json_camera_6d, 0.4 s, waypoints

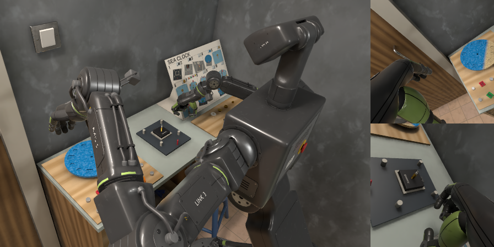R -6 -32 1348, -11 79 60, -99 -11 -4, 23, tips 16 21 107, 17 74 108, 6 44 74, -10 40 66, -22 39 59. L -246 34 710, -9 79 61, 77 44 -45, 96, tips 15 12 123, 21 -106 124, 4 -106 125, -13 -107 122, -28 -104 102. Base. Camera 864, 9 -79 -61
{"right": {"position": [-0.006, -0.032, 1.348], "rotation": [-0.035, 0.604, -0.796, -0.993, -0.112, -0.041], "gripper": 0.023, "thumb": [0.016, 0.021, 0.107], "index": [0.017, 0.074, 0.108], "middle": [0.006, 0.044, 0.074], "ring": [-0.010, 0.040, 0.066], "little": [-0.022, 0.039, 0.059]}, "left": {"position": [-0.246, 0.034, 0.710], "rotation": [0.627, -0.430, 0.650, 0.774, 0.441, -0.454], "gripper": 0.096, "thumb": [0.015, 0.012, 0.123], "index": [0.021, -0.106, 0.124], "middle": [0.004, -0.106, 0.125], "ring": [-0.013, -0.107, 0.122], "little": [-0.028, -0.104, 0.102]}, "base": [0.000, 0.000, 0.000]}

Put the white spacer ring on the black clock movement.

{"right": {"position": [0.119, -0.070, 1.436], "rotation": [-0.034, 0.605, -0.795, -0.989, -0.134, -0.060], "gripper": 0.024, "thumb": [0.017, 0.020, 0.106], "index": [0.016, 0.074, 0.108], "middle": [0.006, 0.044, 0.074], "ring": [-0.010, 0.040, 0.066], "little": [-0.021, 0.039, 0.059]}, "left": {"position": [-0.245, 0.034, 0.710], "rotation": [0.627, -0.430, 0.650, 0.774, 0.442, -0.454], "gripper": 0.096, "thumb": [0.015, 0.012, 0.123], "index": [0.021, -0.106, 0.124], "middle": [0.004, -0.106, 0.125], "ring": [-0.013, -0.107, 0.122], "little": [-0.028, -0.104, 0.102]}, "base": [0.000, 0.000, 0.000]}
